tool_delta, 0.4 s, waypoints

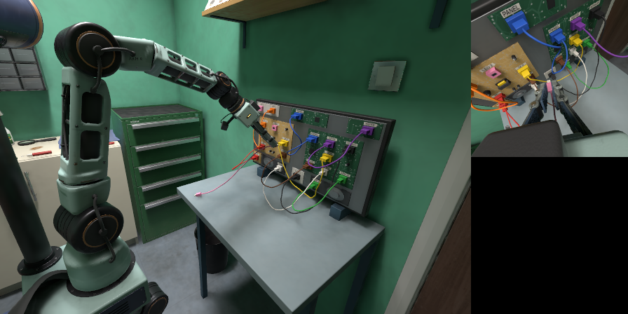R 137 240 771, 69 70 19, 27 0 -96, 12. Base. Camera 488, 1 37 93, 100 -2 0

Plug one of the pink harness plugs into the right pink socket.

R535429496528500473488
